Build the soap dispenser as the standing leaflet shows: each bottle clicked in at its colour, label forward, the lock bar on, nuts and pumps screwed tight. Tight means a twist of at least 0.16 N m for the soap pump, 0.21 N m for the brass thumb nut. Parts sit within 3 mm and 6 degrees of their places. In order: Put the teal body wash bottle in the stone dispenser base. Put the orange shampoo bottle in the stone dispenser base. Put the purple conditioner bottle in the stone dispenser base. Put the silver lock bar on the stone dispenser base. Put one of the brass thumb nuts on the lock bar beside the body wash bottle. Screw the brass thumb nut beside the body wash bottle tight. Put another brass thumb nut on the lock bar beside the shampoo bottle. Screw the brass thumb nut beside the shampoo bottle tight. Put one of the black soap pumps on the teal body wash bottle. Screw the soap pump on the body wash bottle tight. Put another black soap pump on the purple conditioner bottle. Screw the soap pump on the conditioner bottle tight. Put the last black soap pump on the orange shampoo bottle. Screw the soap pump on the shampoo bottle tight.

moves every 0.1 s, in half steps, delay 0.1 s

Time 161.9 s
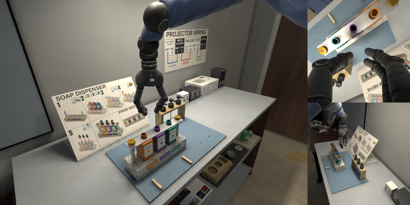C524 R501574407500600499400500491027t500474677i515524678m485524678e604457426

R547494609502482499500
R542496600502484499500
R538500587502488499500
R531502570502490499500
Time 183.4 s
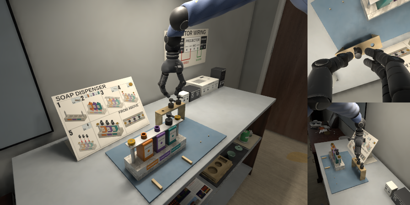C524 R527574448501600499403501475027t500475676i515524678m485524678e632451439

hold
R501498497
hold
R499498498
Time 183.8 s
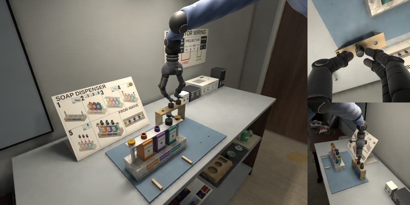C524 R527577451501600500404501473027t500475676i515524678m485524678e632453440

R497502499
R499510498503502501500
R501516496503504501500
R501518496
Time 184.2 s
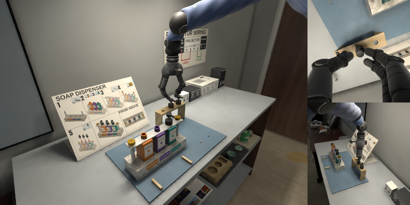C524 R527578451500600500403500474027t500475676i515524678m485524678e632454441

R499516496
R499512498
R499506498
R501502497
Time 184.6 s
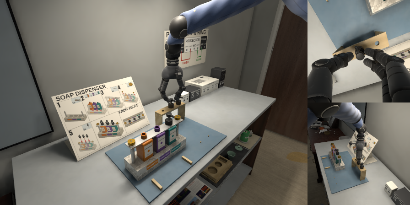C524 R527582451500600501403500475027t500475676i515524678m485524678e631456442

hold
R499498496t500504500i500495500m500496500
hold
Rt500504500i500495500m500496500
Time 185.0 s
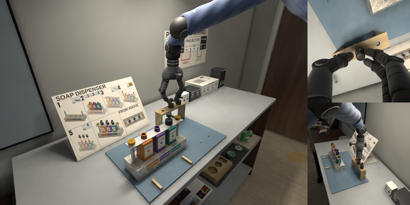C524 R527583451500600501403500475025t500476676i515523678m485523678e632456443

Rt500504500i500495500m500496500
Rt500504500i500495500m500496500
Rt500504500i500495500m500496500
Rt500499500i500500499m500496500
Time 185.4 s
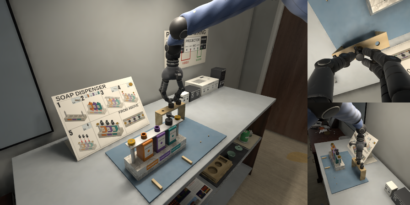C524 R527583451500600501403500475015t500480676i515518678m485518678e631456443

Rt500502499i500497499m500499500
Rt500506498i500494498m500497499
Rt500511496i500491497m500494497
Rt500509497i500493498m500495498
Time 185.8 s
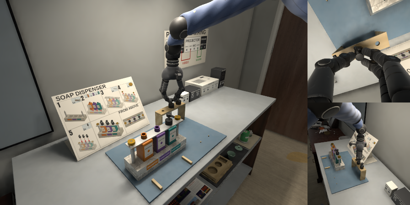C524 R527583451500600501403500475014t500481676i515517678m485517678e631456443

hold
hold
R499478498
R499456498e501478485
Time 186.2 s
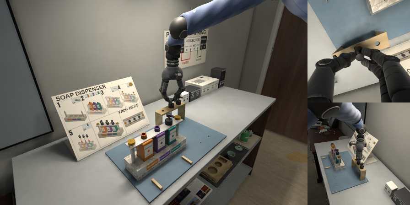C524 R527583451500600501403500475012t500482676i515516678m485516678e631456443

R499428496e507464477
R501412496e508460472
R499402496e509458468
R498402492t500509497i500492497m500494498e504460467
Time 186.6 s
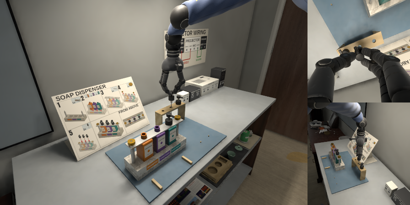C524 R527569451500600501403500475012t500482676i515516678m485516678e634449438

R493416477499502498500t500510497i500491497m500493498e499466469
R487430458500504500500t500511496i500490496m500492497e492472469
R477446428500508500500e484478469
R469458401500510500500t500507497i500493497m500495498e476484470
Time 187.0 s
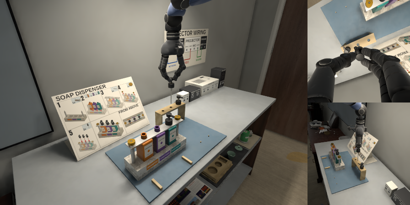C524 R526551446500600501403500477011t500483676i515516678m485516678e635440431

R463470384500510500500e468488470
R463480377500510500500i500493498e462494474
R463488377498510501500t500509497i500492498m500494498e461500477
R462492380498510501500t500510496i500491497m500493497e457504476
